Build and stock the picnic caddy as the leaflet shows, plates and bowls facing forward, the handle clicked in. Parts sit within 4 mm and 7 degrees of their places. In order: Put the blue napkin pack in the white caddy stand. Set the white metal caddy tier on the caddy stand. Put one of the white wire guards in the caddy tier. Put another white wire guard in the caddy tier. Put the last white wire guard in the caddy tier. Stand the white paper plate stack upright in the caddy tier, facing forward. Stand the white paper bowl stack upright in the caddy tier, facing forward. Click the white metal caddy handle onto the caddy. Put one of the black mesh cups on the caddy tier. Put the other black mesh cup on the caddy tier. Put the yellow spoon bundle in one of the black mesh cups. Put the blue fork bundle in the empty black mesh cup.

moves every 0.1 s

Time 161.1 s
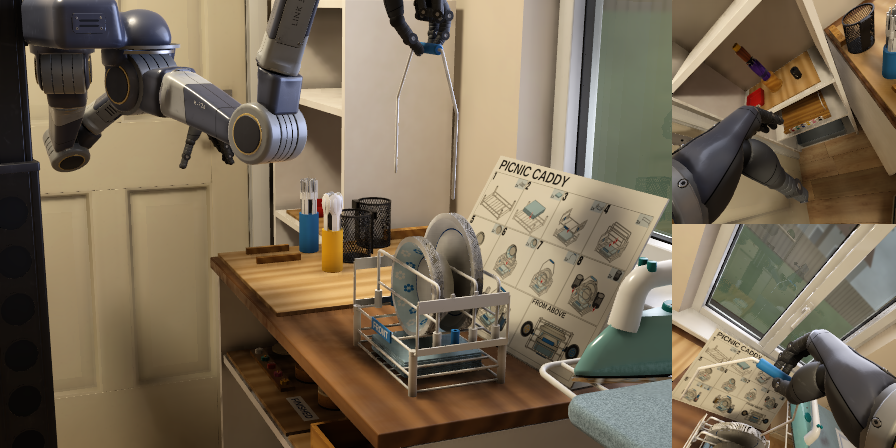C513 R532513603532594512588466532010t516534624i524559625m507559626r490543556l478542551e470545597 L427587783500600500416500446096t515512623i521394624m504394625r487393622l472396602e344580791

R497526453e467513473
R498536460e477521487
R499542469e484527497
R499545481
R499545491
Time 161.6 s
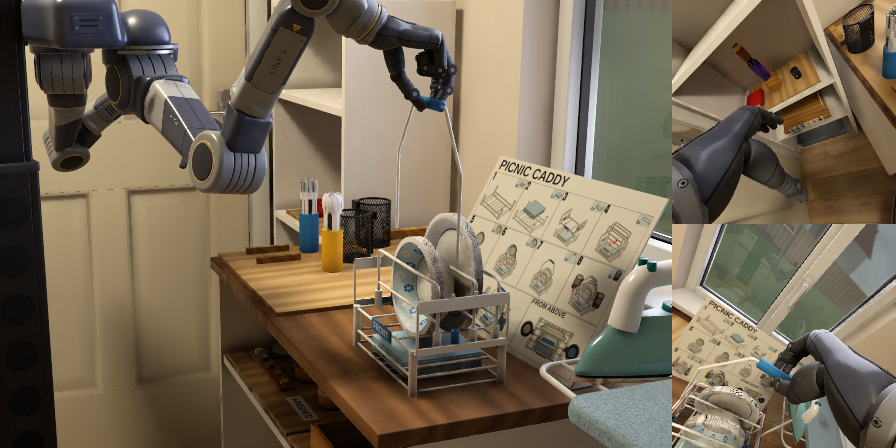C513 R531534584532594512588466532010t516534624i524559625m507559626r490543556l478542551e457557591 L427587783500600500416500446096t515512623i521394624m504394625r487393622l472396602e344580791

R499541497
R498535499
R498525500
R498516501
R498507501
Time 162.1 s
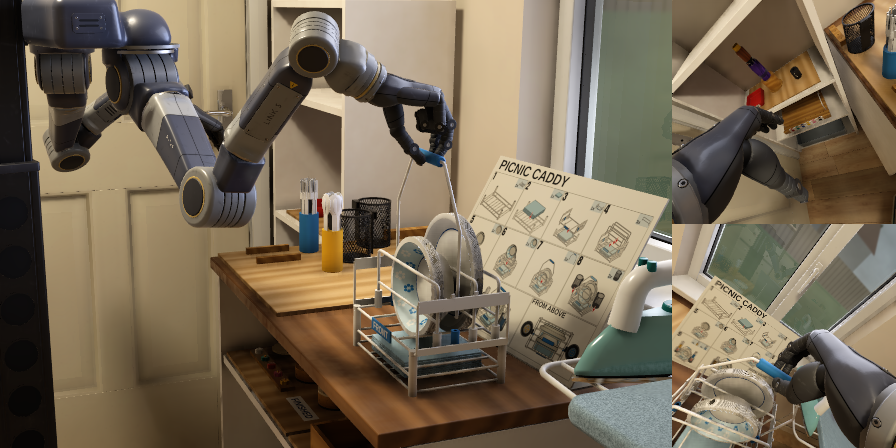C513 R531551583532594512588465532010t516534624i524559625m507559626r490543556l478542551e453570595 L427587783500600500416500446096t515512623i521394624m504394625r487393622l472396602e344580791

hold
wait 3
R498498501
hold
R498498501
hold
